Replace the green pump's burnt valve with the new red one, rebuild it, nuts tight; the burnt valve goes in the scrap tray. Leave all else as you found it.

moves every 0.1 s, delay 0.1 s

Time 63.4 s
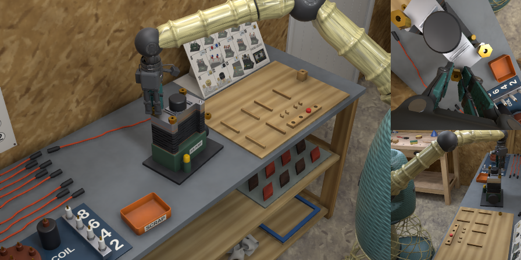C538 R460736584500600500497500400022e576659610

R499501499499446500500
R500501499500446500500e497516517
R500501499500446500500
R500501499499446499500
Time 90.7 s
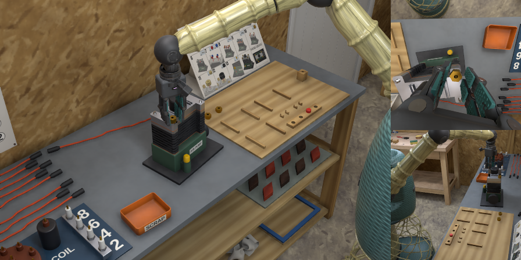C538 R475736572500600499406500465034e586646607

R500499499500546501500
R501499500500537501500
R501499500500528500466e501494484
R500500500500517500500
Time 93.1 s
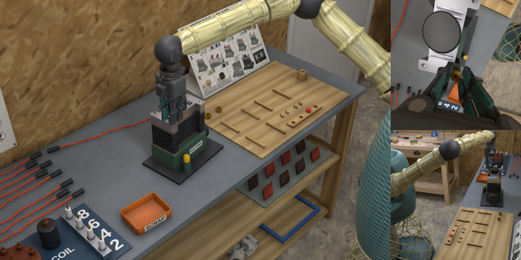C538 R475736572500600500581500441022e582666628

R500502500500446499500e495520512
R500502500500447499500
R500502500499447499500e495520510
R500502500499447500500
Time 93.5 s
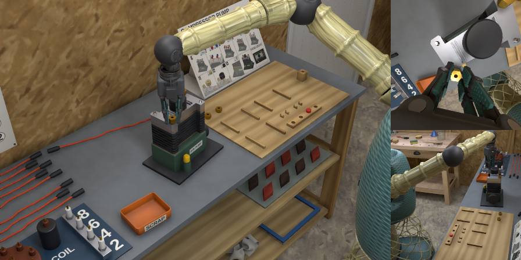C538 R475736572500600500598500517022e580673632

R500502500500447500500e495519509
R500502500500447499500
R500502500499447499500e496517507
R500502500500449500500e496517507
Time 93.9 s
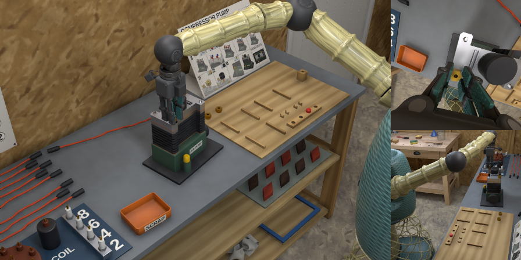C538 R475736572500600500557500582022e578680636

R500502500500452500500
R500502500500457499500e497513504
R500502500500467499500
R500502500500477500512
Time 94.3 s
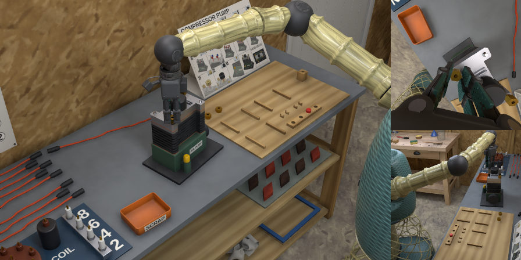C538 R475736572500600500493500600022e577686638

R500502500500488500500
hold
hold
hold
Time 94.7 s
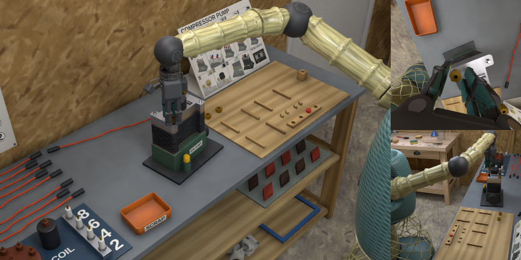C538 R475736572500600500479500598034e576687638

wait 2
R500500500500515500500e500499500
R500500500500532500500
R500500500500543500500e503490497
R500499499500549500500
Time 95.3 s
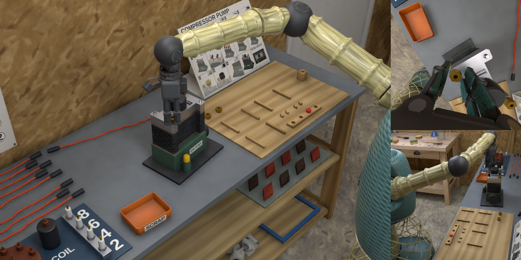C538 R475736573500600500502500600034e576686638

R500499499500551501500e504486496
R501499499500552501500
R501500500500552500500e504486495
R500499500500552500500
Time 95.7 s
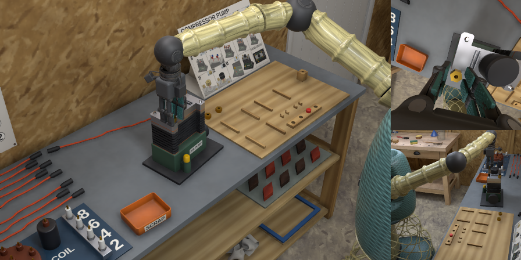C538 R475736572500600500571500571034e578680636

R500499500500553500500e504485493
R500499500500553500500
R500500500500552500500e504485491
R500500500500552500500
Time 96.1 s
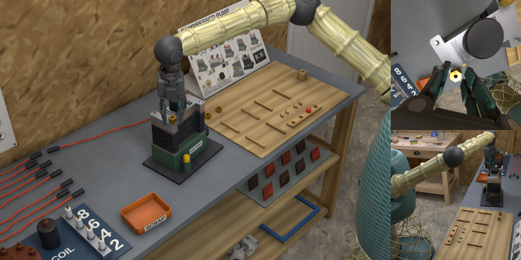C538 R475736572500600500600500498034e580673632

R500499499500552500500e505483490
R500499499501553501500
R500500500501554500500e505482487
R500499500500555500500
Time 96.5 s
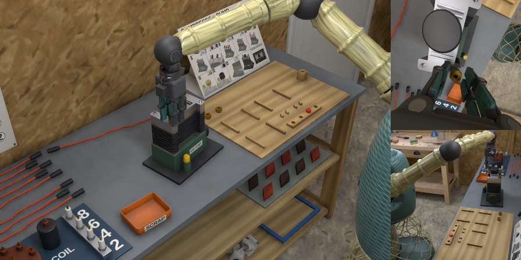C538 R475736572500600500568500427034e582665627

R500499500500555500500e505482485
R501499499500555501500
R501499499500555501500e505480481
R500499499500555500500
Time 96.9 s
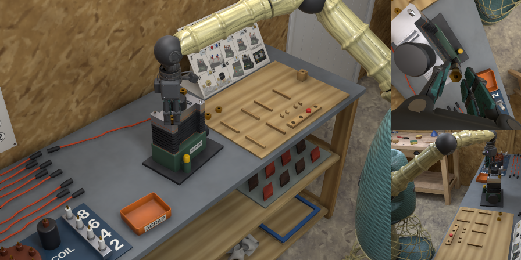C538 R475737572500600500490500400034e584657620

R500500500500556500500e504481477
R500499500500557500500
R501499500500557500500e504481473
R500499499500554500500
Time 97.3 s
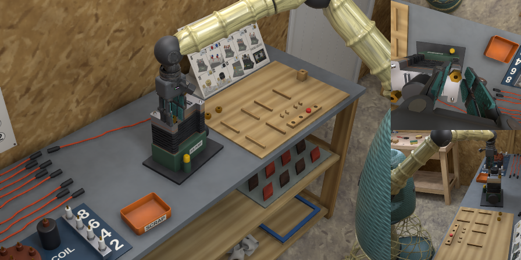C538 R475737572500600500418500442034e586648610

R500500500500548500500e503486474
R500499500500539500500
R500499500500529500466
R500499500501516501500e501496491
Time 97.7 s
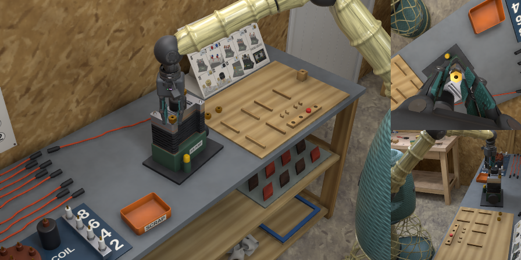C538 R475737572500600499401500511034e587642599

R500500499501506500500
R501501499500501500500
hold
R501501500500488500500
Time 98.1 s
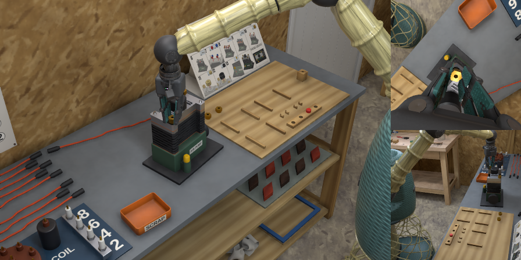C538 R475736572500600500404500527022e587641596

R501501500500473500500
R501501500500459500500e497512525
R501501499500448499500
R500501500499443499500e495520533
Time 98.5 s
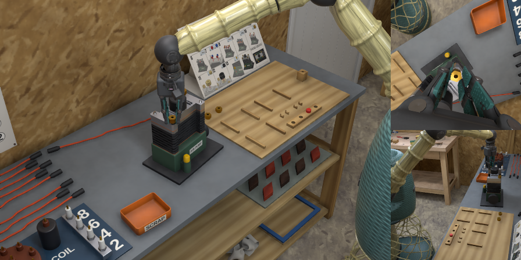C538 R475736572499600501400499491022e587643602

R500501500499442499500
R500501500499442499500e495522530
R500501499499442500500
R500501500499442500500e495523525
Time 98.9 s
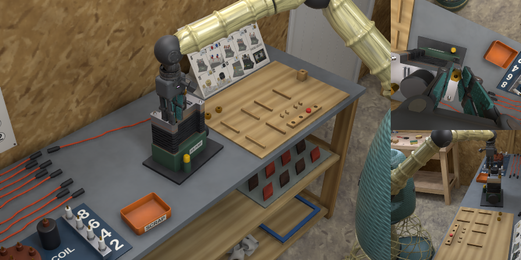C538 R475736572500600500442500418022e585652614

R500501500500443500500
R500501500500444499500e495523521
R500501500500445499500
R500502500499445500500e495521517
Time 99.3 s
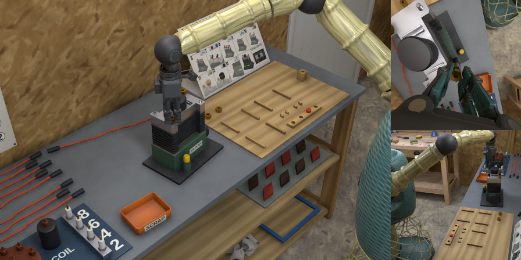C538 R475736572500600500524501403022e583660623

R500502500499444500500e495522517
R500502500500445500500
R500502500500446500500e495520513
R500502500500447499500
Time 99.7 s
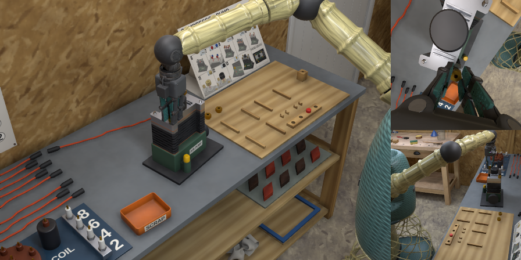C538 R475736572499600500588501452022e581668630

R500502500500447499500e495520510
R500502500499447500500
R500502500499447499500e496519510
R500502500500447499500
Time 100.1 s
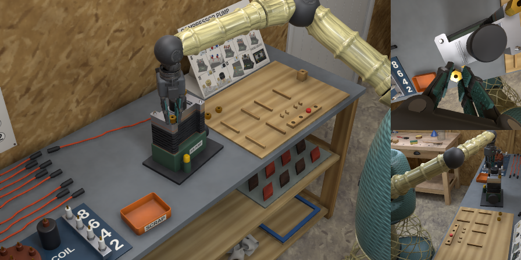C538 R475736572500600500596500530022e579676634

R500502500500447500500e496516507
R500502500500447500500e496518507
R500502500500449499500
R500502500500452499500e496515505
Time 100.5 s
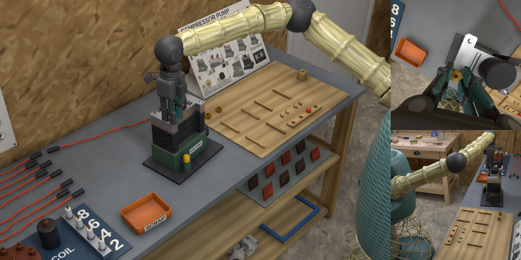C538 R475736572500600500546500589022e577683637

R500502500500459500500
R500502500499469500512
R500502500500481499500
hold
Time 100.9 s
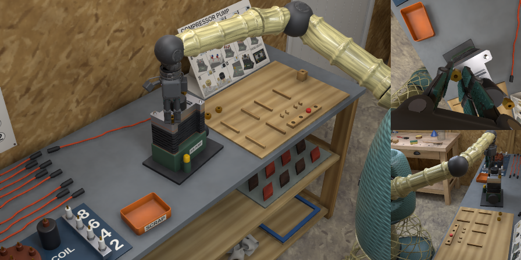C538 R475736572499600500487500599022e576687638

R500502500500498500500
hold
hold
hold
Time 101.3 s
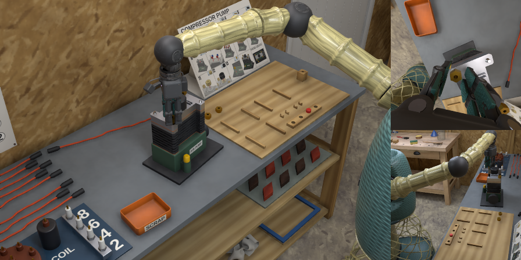C538 R475736573500600500480500598034e576688638

hold
hold
R500500500500515500500e500500500
R500500500500531500500
R500500500500542500500e503490497
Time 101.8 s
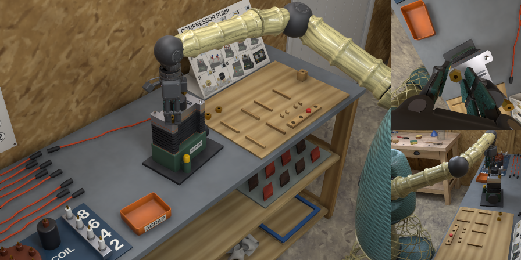C538 R475736573500600500496500600034e576688638

R500499499500548500500e503489496
R500499499500551500500
R501500500500552500500e504485495
R500499500500553501500e504486495
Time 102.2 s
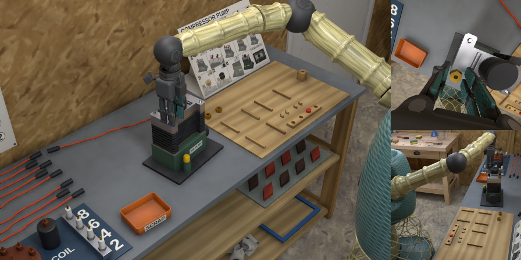C538 R475736572500600500564500577034e577682636

R500499500500553501500
R500500499500552500500e504485493
R501499499500552500500
R500500500500552500500e504484492
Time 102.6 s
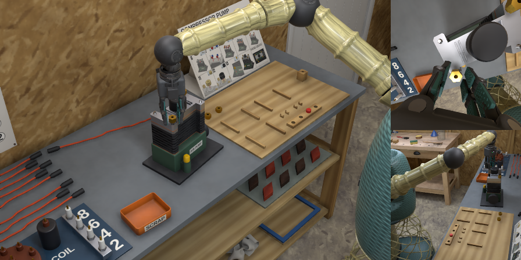C538 R475736572500600500600500508034e579676634

R500499500500552500500
R500499500500552500500e504484490
R500499499500552500500
R500500500500553500500e504482487
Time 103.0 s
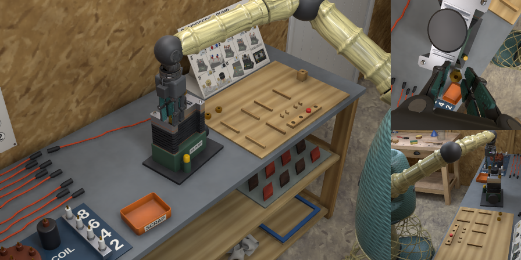C538 R475736572500600500575500434034e581668629

R500499500501554500500e504482486
R501499500500555500500
R500499499500555500500e505481483
R500499500500555500500
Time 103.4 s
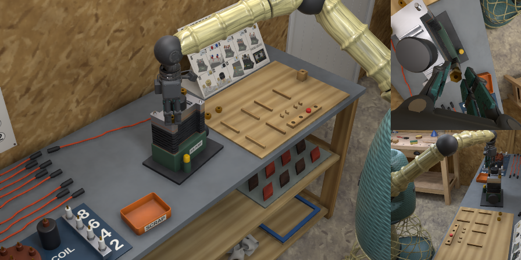C538 R475736572500600500502500400034e583660623

R500500500500555500500e505481479
R500499499500555500500
R501499500501554500500e504481477
R500499500501554500500
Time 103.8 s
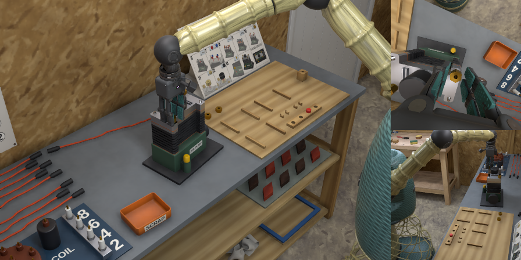C538 R475736572500600500427500432034e585651613

R500500499500555501500e504482473
R500500499500553501500
R501499500500548500500e503487474
R500499500500540500500
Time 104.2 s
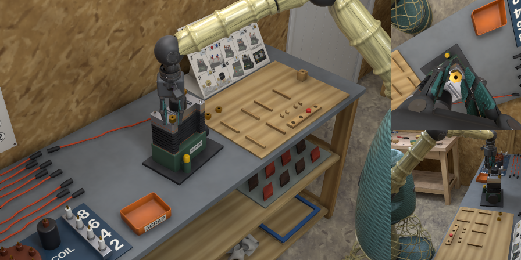C538 R475737572500600500400500507034e587644602

R500500500500530500500
R500500500500519500466
R500499500500508500500
hold
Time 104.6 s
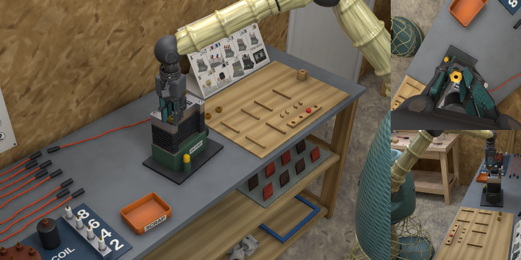C538 R475737572500600500411500545022e587640593

R501499499500500500500
R501499499500493500500e500502507
R501500499500479500500
R501500500500465500500
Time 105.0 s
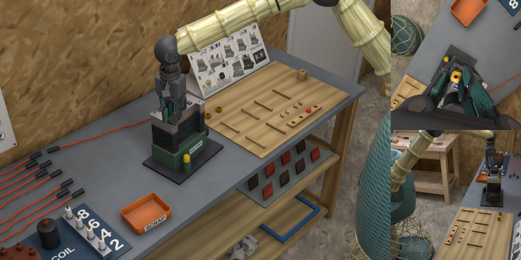C538 R475736572500600500407500538022e588640594

R501500500500454500500e497513529
R501500500500447500500
R500500500499445500500e496519531
R500500499500445499500e495521530
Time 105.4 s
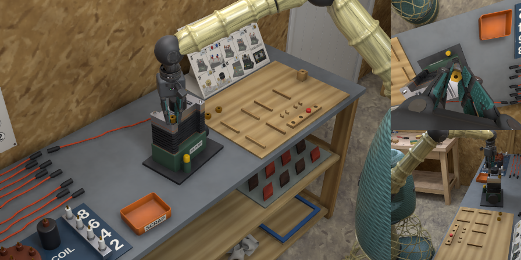C538 R475736572499600500405500468022e587645605

R500500499500445499500
R500500500499445499500e495521526
R500500500499446499500
R500500500499446500500e495521522
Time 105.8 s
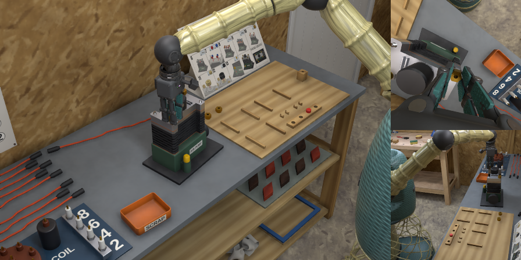C538 R475736572500600500460500408022e585653616

R500501500500445500500
R500501500500445500500e495522519
R500501500500446499500
R500501500500446499500e494521515
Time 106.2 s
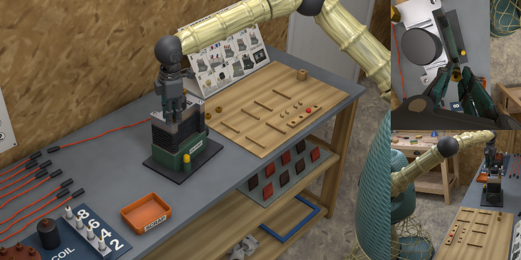C538 R475736572500600500541500409022e583662625

R500501500500445500500
R500501500499445500500e495520514
R500501500499447499500
R500501500500448499500e495519510
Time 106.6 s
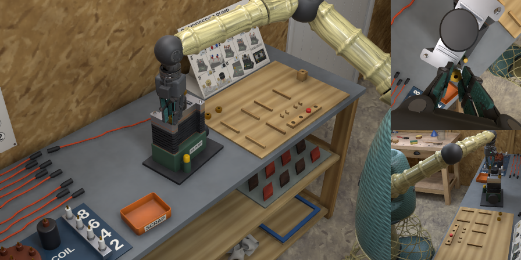C538 R475736572500600500595501469022e581670631

R500501500500448500500
R500501500500448499500e496518509
R500501500500448499500
R500501500499449499500e496517507
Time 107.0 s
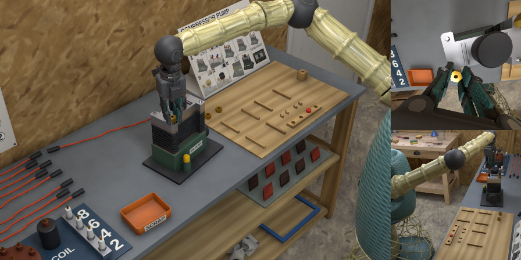C538 R475736572500600500589500546022e579678635

R500501500500453500500
R500501500500458500500e497513505
R500501500500467499500
R500501500500477499500
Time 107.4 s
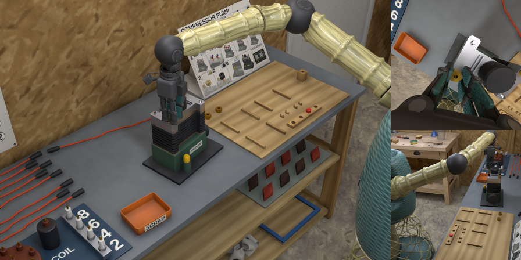C538 R475736573499600500540500592022e577684637

R500500500500488500500
R500498500
R500497500
R500496500
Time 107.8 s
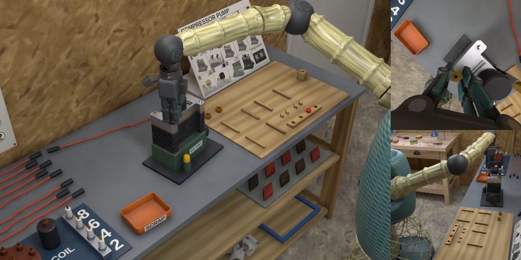C538 R475736573500600500525500597022e577685637

hold
hold
R500498499
R500487499e500498498
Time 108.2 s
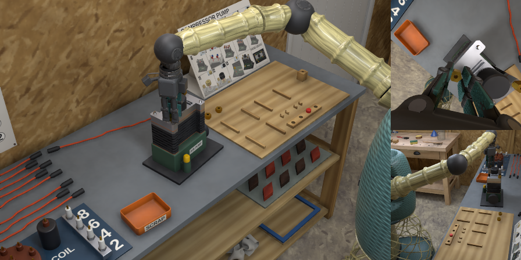C538 R475735573500600500525500597022e577684637

R501476500e501493497
R504476505500503500500e505490500
R508483513500508500500e511491507
R515490528500515500500e519493518
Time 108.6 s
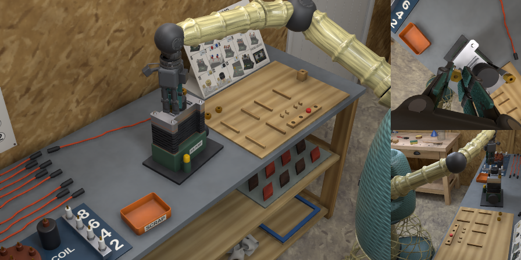C538 R476726574500600500529500596022e578682637

R522495541500522500500e528493528
R527497549500527500500e535494533
R528498553500530500500e538495533
R529502554500532499500e539497532
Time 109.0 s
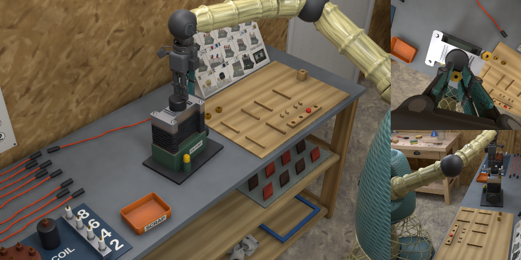C538 R486724593499600500560501580022e590679648

R529508553500532499500e539500531
R528516552500532499500e538503529
R527523550500533499500e537506527
R525530547500532500500e534510525
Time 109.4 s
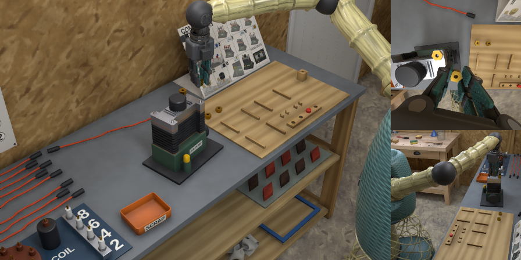C538 R498729616500600500591501541022e607679662

R524535544500531500500e532512523
R523538543500531500500e530513521
R523539542501531500500e529514520
R523539541501530499500e528516519
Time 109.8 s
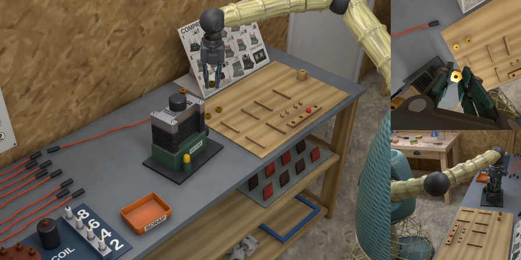C538 R509745636499600500600500494022e622684673

R523539541500530500500
R522540542500531500500
R522539541500530500500e525516514
R520537536500528500500e522516512
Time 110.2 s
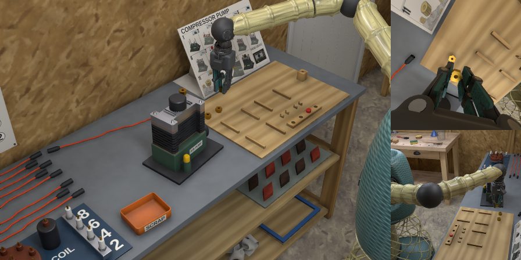C538 R519763655500600500586500449022e634690680

R517533531501525500500e518515510
R512526521501516500500
R506519510501508500500
R502516503
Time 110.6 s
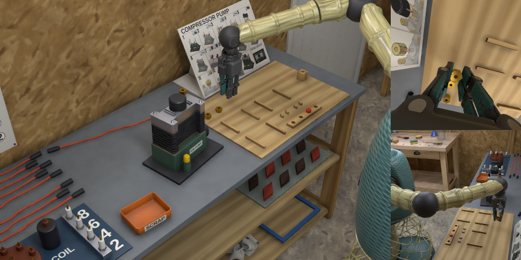C538 R525777667499600500567500425022e642697685

R501514501
R501514501
R500514500
R500515499
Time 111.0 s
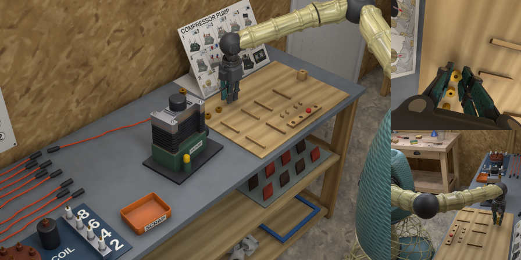C538 R526784668500600500565500424022e642699685

R500514499e498509502
R500508499
R500502500
hold
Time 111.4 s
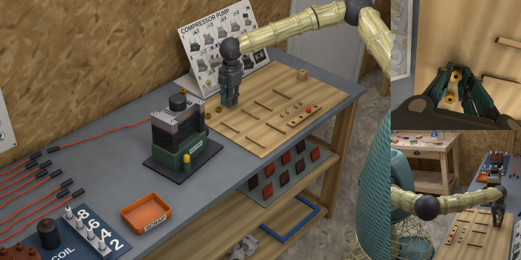C538 R526788667500600500566500424022e641702686

hold
R500502500500500500512
hold
hold
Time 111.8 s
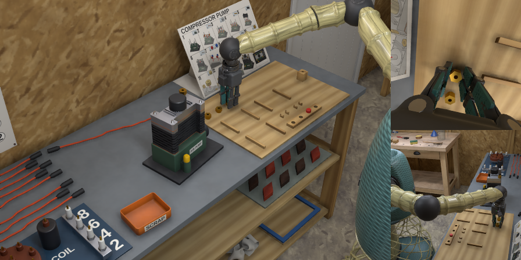C538 R526789668500600500566500425034e641702686

hold
R500492499
R500482499
R497473496500504500500
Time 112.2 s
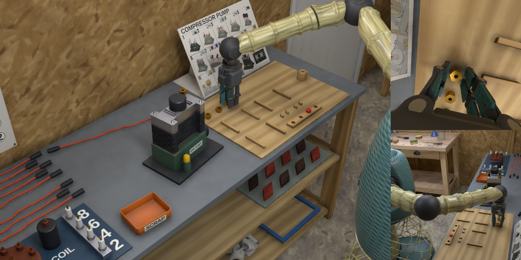C538 R525787668500600500566500425034e641701686

R493471490500512500500
R486469482500523500500e488485492
R479465474500534500500e480479487
R475462469500541500500e474473482
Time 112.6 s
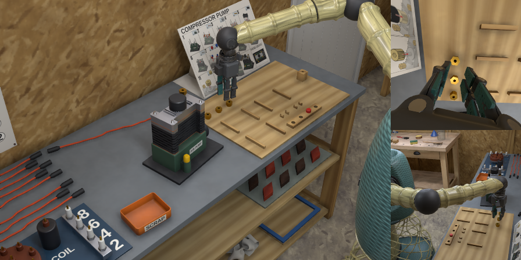C538 R521773662499600500544500410034e639695683

R473459465500544500500e472470479
R473459465500545500500e472470477
R474459466500546500500e473468474
R474460466500546500500e474468472
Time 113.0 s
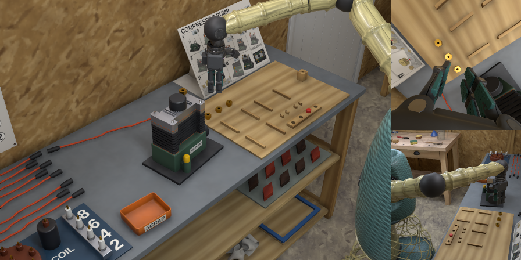C538 R510756647500600500478500402034e628682674

R473460466500545500500e474469469
R473461466500546500500e475469467
R474463467500549500500e476469465
R474468467500546501500e476472464
